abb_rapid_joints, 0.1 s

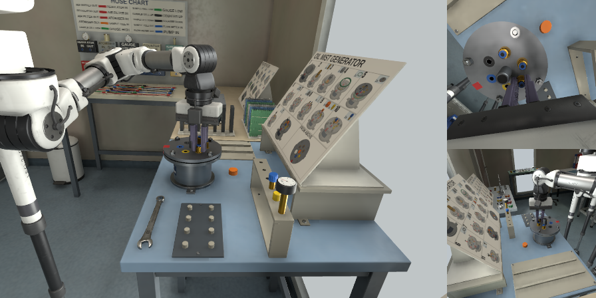R joints -72 103 74 126 70 95 60, 601 40 967, 1 0 -100, 89 -46 1, 14. Torso joints 575. Camera 485 -579 1237, 26 88 -40, 96 -27 5
MoveAbsJ [-72.1,102.8,73.7,126.4,70.4,95.1,60.5], vmax, fine, tool0;
g_MoveTo 14.3;
Set_torso [574.8];

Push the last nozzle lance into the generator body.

MoveAbsJ [-71.9,103.1,73.4,126.4,69.7,95.4,60.3], vmax, fine, tool0;
g_MoveTo 29.8;
Set_torso [573.5];
